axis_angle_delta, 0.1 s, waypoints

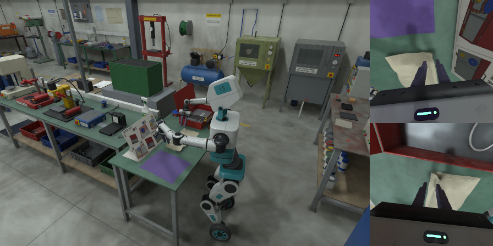R 501 -382 55, 7 34 -94, -98 20 0, 30. L 567 -63 54, -7 -33 -94, 98 -21 0, 30. Base. Camera -59 1495 1219, 24 -83 -50, -96 -27 0

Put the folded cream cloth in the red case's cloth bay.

right position: 0.0 0.0 1.6; rotation: -0.43 -0.89 -0.16 0.3
left position: 0.0 0.0 1.5; rotation: -0.41 0.75 0.52 0.4
base: 0.0 0.0 0.0
